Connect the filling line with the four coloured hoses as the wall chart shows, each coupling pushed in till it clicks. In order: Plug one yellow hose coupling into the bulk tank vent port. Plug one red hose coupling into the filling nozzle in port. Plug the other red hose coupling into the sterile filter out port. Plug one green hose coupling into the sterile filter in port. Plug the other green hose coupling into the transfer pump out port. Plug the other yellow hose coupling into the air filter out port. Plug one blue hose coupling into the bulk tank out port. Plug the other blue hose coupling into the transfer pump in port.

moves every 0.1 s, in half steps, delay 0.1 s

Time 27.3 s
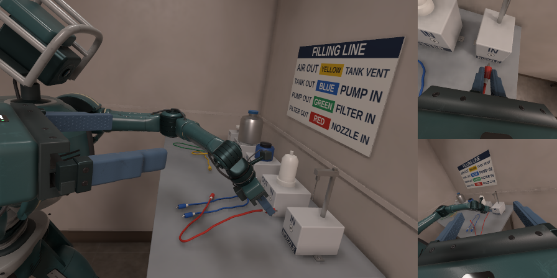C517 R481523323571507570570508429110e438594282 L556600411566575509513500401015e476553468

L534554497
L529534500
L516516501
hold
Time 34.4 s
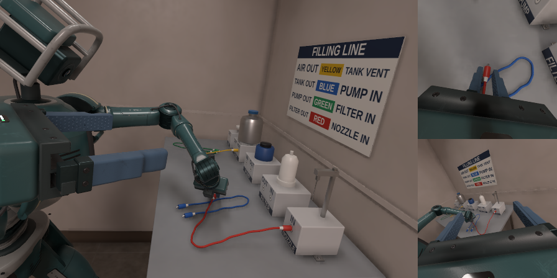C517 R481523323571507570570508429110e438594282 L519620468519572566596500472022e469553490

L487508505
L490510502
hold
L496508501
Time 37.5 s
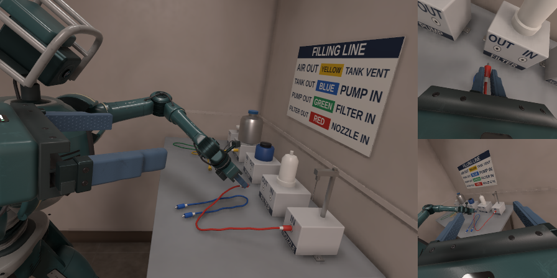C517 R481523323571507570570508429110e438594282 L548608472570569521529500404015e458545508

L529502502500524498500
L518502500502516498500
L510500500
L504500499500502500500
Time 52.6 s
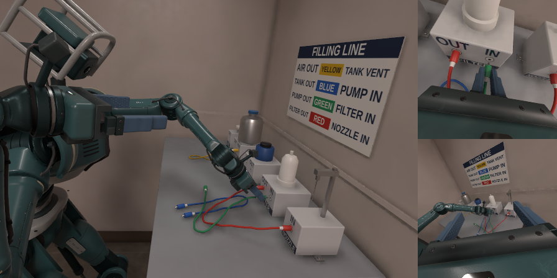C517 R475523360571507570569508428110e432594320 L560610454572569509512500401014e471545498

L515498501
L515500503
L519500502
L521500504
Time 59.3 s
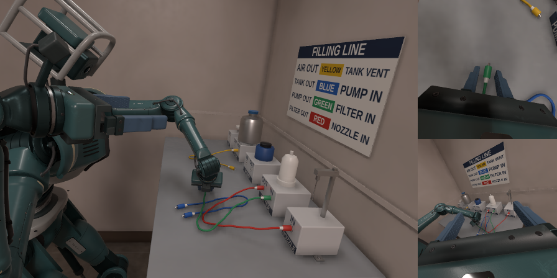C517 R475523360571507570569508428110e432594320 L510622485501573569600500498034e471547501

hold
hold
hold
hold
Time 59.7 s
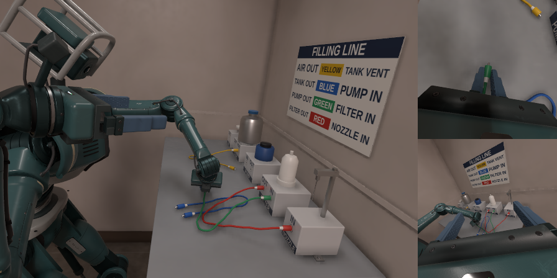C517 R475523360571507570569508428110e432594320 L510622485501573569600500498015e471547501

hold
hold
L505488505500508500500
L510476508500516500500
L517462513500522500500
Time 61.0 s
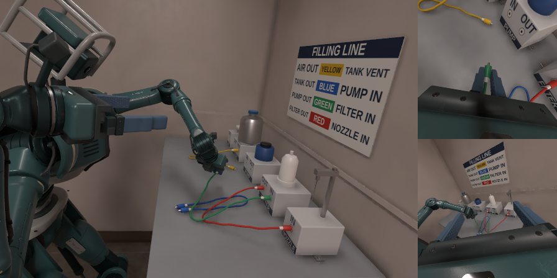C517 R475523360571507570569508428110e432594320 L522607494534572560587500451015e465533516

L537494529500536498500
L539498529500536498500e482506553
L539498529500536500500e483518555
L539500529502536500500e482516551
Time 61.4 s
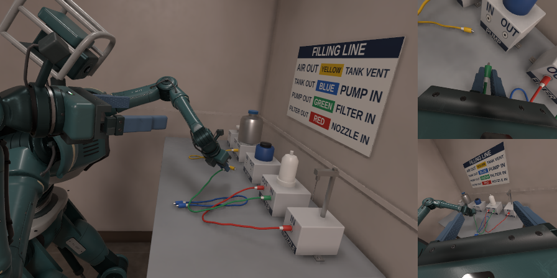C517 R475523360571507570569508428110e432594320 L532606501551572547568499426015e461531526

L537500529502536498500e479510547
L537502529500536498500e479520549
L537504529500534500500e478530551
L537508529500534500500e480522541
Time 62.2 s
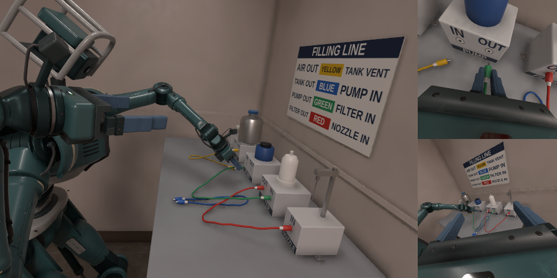C517 R475523360571507570569508428110e432594320 L547609513568572515522500402015e453539544

L513508512500516498500e495518513
L507504505
hold
L500500500
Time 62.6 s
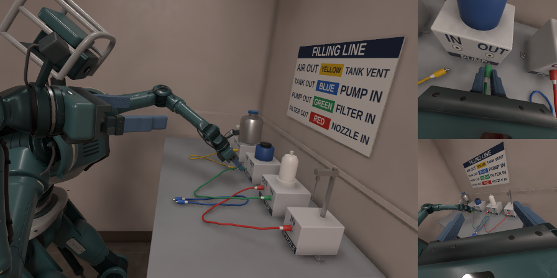C517 R475523360571507570569508428110e432594320 L550610515570571508512500401015e452542547

hold
hold
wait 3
L508500500500502500500
L515502501
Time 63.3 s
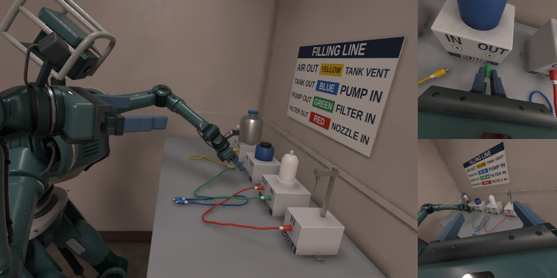C517 R475523360571507570569508428110e432594320 L550610515570571508512500401015e452542547

L515502503500502502500
L513502503
L515500501
L515500501
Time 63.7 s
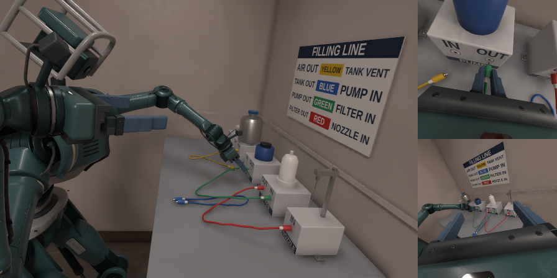C517 R475523360571507570569508428110e432594320 L553611516569572508511500401015e453543545

L515500501
L515500503
L518500500
L521500502
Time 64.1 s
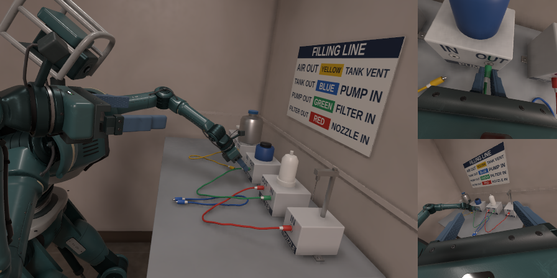C517 R475523360571507570569508428110e432594320 L555611516569572508511500401015e455544543

L521500502
L523500501
hold
hold
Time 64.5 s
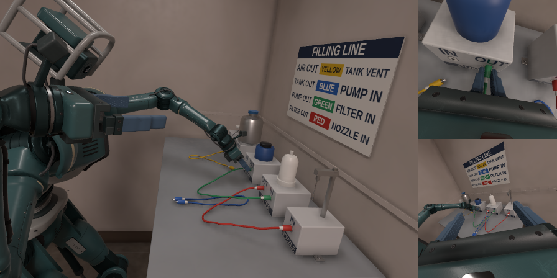C517 R475523360571507570569508428110e432594320 L557611516568573508511500401015e456544542

L506498499
L498498498
L496498499
hold
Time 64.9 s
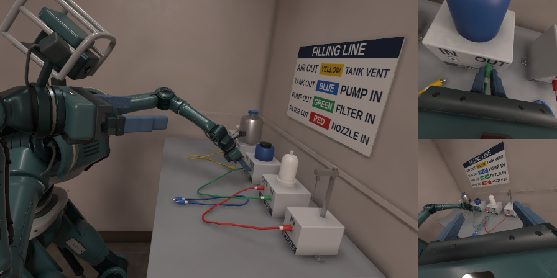C517 R475523360571507570569508428110e432594320 L557611516569572508511500401015e456544543

hold
hold
L497498496500500500519
hold
hold
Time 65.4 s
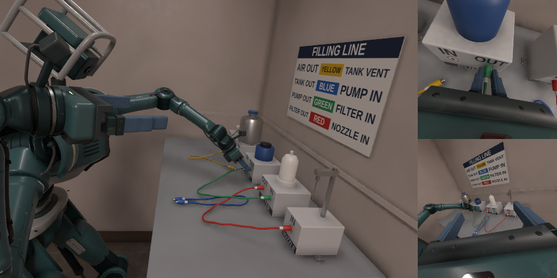C517 R475523360571507570569508428110e432594320 L557611516569572508511500401022e455544543

hold
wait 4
L498500502
hold
hold
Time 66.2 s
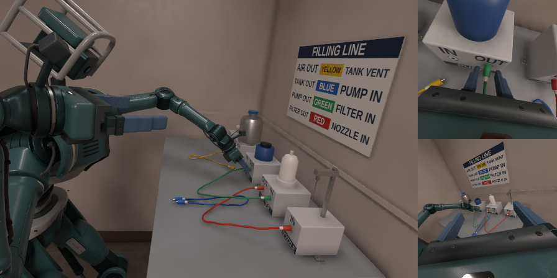C517 R475523360571507570569508428110e432594320 L556611516569572508511500401034e455544543

hold
L495492497500508498500
L489482494500516498500
L482474493500522498500
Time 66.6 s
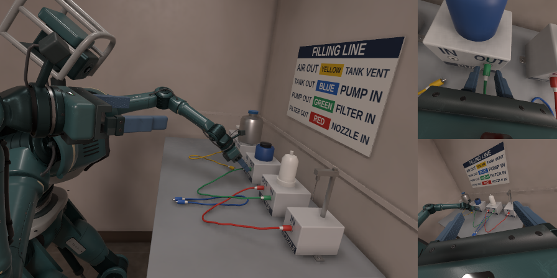C517 R475523360571507570569508428110e432594320 L556609516570571505507500400034e454544544

L481474486500528500500
L480476482500532500500e478484521
L480480480500536498500e478490521
L481484477498536498500
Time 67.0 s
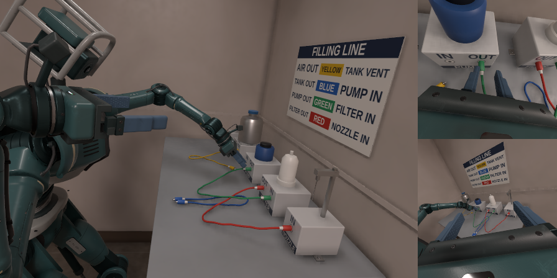C517 R475523360571507570569508428110e432594320 L551604513570571490485500401034e449541549

L483488475498534500500
L482492473500534500500
L482494473500536498500
L482494473500536498500
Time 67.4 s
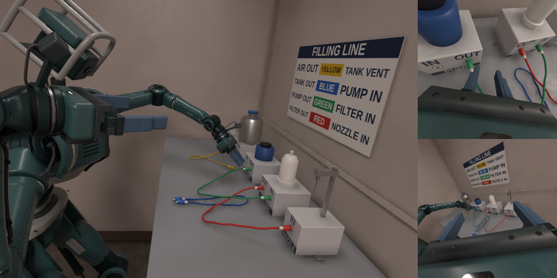C517 R475523360571507570569508428110e432594320 L548602508566570474464499407034e446543553

L482496473500536498500
L485498475500534498500
L487500478500530498500
L490500482500522498500
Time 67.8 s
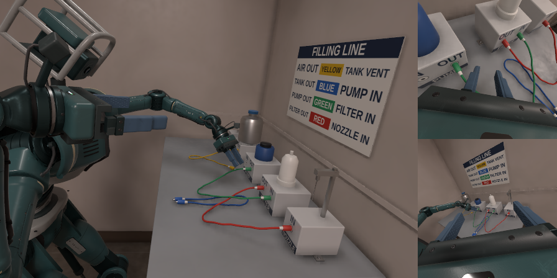C517 R475523360571507570569508428110e432594320 L544601501557569455438499421034e445549555

L493500487500514498500
hold
L498500498500502500500
hold
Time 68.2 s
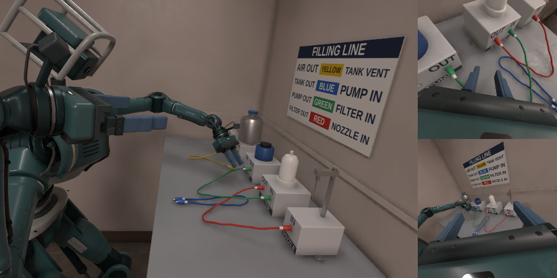C517 R475523360571507570569508428110e432594320 L543601499553569450432500427034e445552555

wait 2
B500503500
B500508500
B500513500
L500502502 B500519500
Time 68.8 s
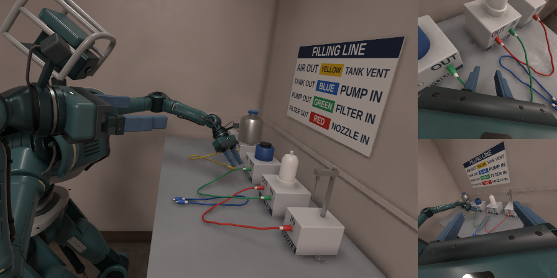C517 R475523362571507570569508428110e432594321 L542601501553569450432500427034e445552557

B500524500
B500528500
B500531500
B500533500
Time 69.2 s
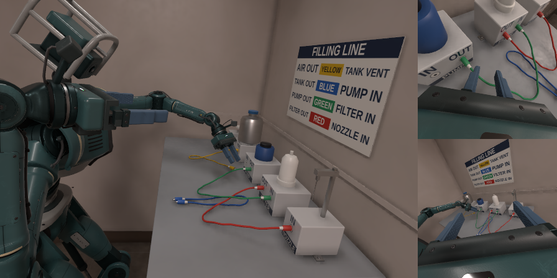C517 R474523373571507570569508428110e431594331 L541601512553569450432500427034e443552566

B500535500
B500536500
B500536500
B500534500
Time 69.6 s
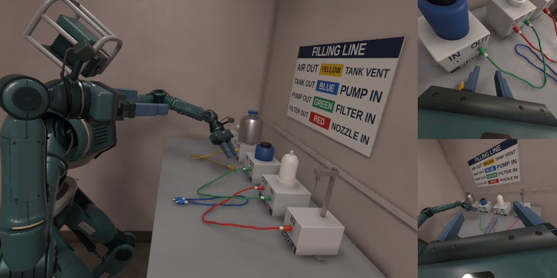C517 R472523388571507570569508428110e429594346 L539601527553569450432500427034e442552582

B500532500
B500530500
B500527500
B500522500
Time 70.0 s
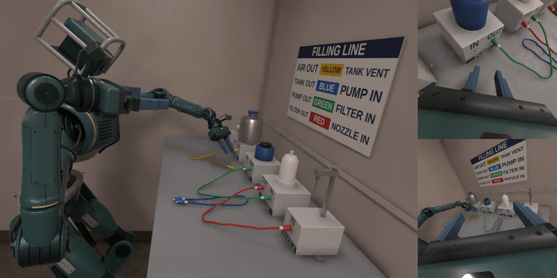C517 R470523402571507570569508428110e427594360 L537601541553569450432500427034e440552596

B500517500
B500512500
B500507500
hold
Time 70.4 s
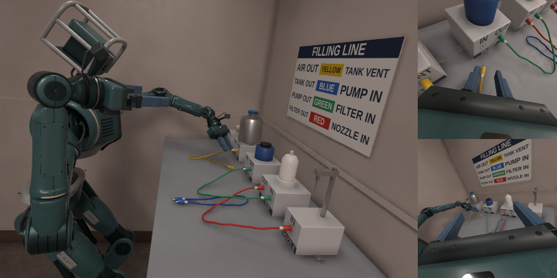C517 R469523409571507570569508428110e426594368 L537601548553568450432500427034e439552604

hold
hold
hold
hold
L505518497
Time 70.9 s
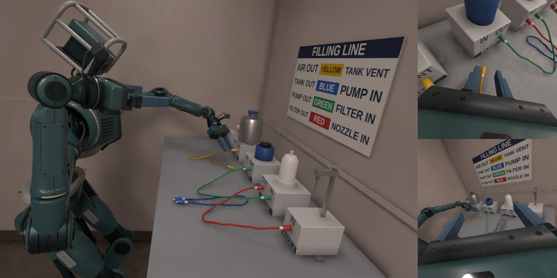C517 R469523409571507570569508428110e426594369 L537601548553569450432500427034e439552604

L513536491
L518556486
L522566485500498500500
L520566486
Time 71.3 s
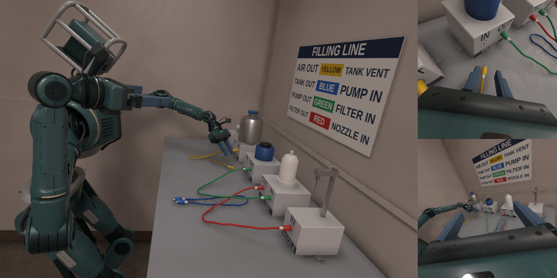C517 R469523409571507570569508428110e426594369 L538606547553569450432500427034e442556602

L516556489
L511542494
L507528494
L504514497
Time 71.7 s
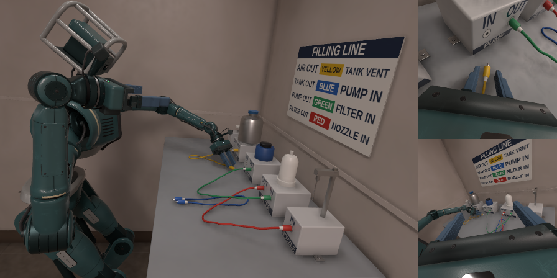C517 R469523409571507570569508428110e426594369 L542620544553569450432500427034e445563597

hold
hold
L500500500500500500466
hold
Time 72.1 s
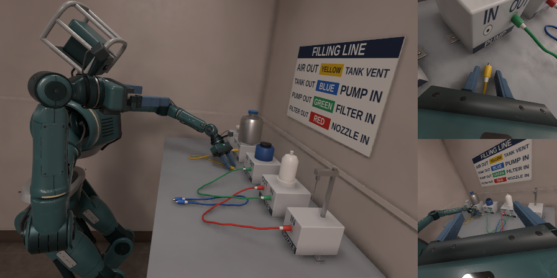C517 R469523409571507570569508428110e426594369 L543622544553569450432500427033e446564597

hold
hold
hold
hold
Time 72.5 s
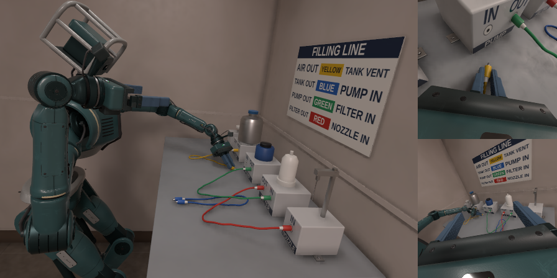C517 R469523409571507570569508428110e426594369 L543622544553569450432500427015e446564597

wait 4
L502498500
hold
hold
hold
L494484511500494500500
L489464525500488500500
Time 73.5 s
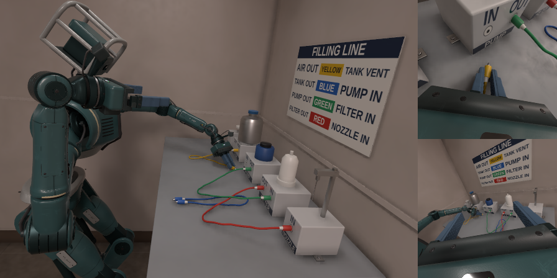C517 R469523409571507570569508428110e426594369 L543622543553569450432500427015e446564596

L485446546500482500500
L481440565500476500500
L480444584500472500500e453444540
L482458593500472500500
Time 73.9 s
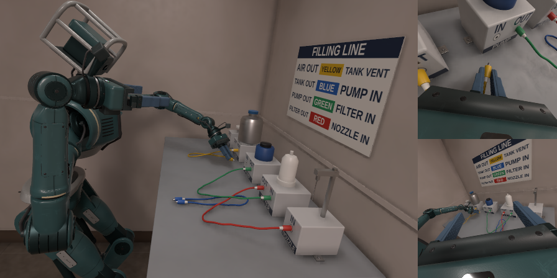C517 R469523409571507570569508428110e426594369 L540612553560568458442500418015e440555603

L486478603500474502500
L487492609500474502500
L488498611500474500500
L489498608500472500500
